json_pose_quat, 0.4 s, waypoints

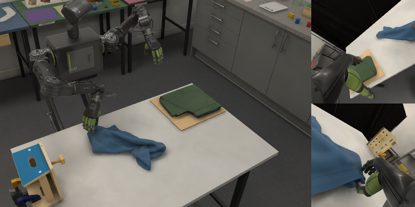R 426 -88 51, 16 -16 -97, 70 -68 23, 48, tips 15 15 124, 21 78 125, 4 79 125, -13 79 122, -28 82 109. L 287 364 282, 0 0 -100, -100 -1 0, 96, tips 15 12 123, 21 -105 124, 4 -106 125, -13 -107 122, -28 -104 102. Base. Camera 1728 -628 1315, -64 46 -62, 56 83 5
{"right": {"position": [0.426, -0.088, 0.051], "rotation": [0.106, 0.915, 0.386, 0.043], "gripper": 0.048, "thumb": [0.015, 0.015, 0.124], "index": [0.021, 0.078, 0.125], "middle": [0.004, 0.079, 0.125], "ring": [-0.013, 0.079, 0.122], "little": [-0.028, 0.082, 0.109]}, "left": {"position": [0.287, 0.364, 0.282], "rotation": [0.001, 0.709, -0.705, 0.001], "gripper": 0.096, "thumb": [0.015, 0.012, 0.123], "index": [0.021, -0.105, 0.124], "middle": [0.004, -0.106, 0.125], "ring": [-0.013, -0.107, 0.122], "little": [-0.028, -0.104, 0.102]}, "base": [0.000, 0.000, 0.000]}

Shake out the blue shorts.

{"right": {"position": [0.412, -0.096, 0.102], "rotation": [0.103, 0.880, 0.460, 0.053], "gripper": 0.063, "thumb": [0.015, 0.007, 0.124], "index": [0.021, 0.085, 0.125], "middle": [0.004, 0.087, 0.125], "ring": [-0.013, 0.086, 0.122], "little": [-0.028, 0.089, 0.109]}, "left": {"position": [0.290, 0.359, 0.282], "rotation": [0.002, 0.762, -0.647, 0.001], "thumb": [0.015, 0.011, 0.124], "index": [0.021, -0.104, 0.125], "middle": [0.004, -0.104, 0.125], "ring": [-0.013, -0.105, 0.122], "little": [-0.028, -0.103, 0.103]}}
